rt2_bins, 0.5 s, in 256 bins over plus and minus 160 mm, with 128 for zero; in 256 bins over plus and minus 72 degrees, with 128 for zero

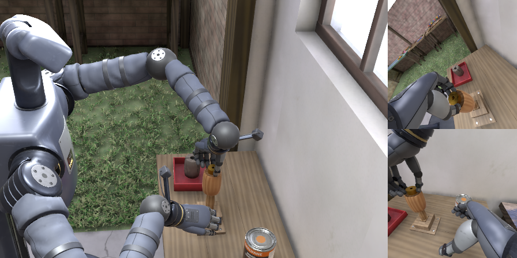R 461 -111 168, 8 57 -82, 99 -13 0, 85, tips 15 -3 125, 21 96 125, 4 96 125, -12 97 122, -28 97 106. L 531 35 226, 0 0 -100, 15 -99 0, 27, tips 15 -25 124, 21 -68 126, 4 -65 126, -12 -65 121, -28 -67 109. Base. Camera 294 -1014 1117, 13 81 -57, 99 -13 4

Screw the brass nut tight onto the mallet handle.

0 128 128 128 128 128 128 30 128 128 128 128 128 128 128 128 128 128 128 128 128 128 128 128 127 128 128 128 103 232 131 106 119 128 141 124 128 133 125 128 129 128 128 129 128 128 128 128
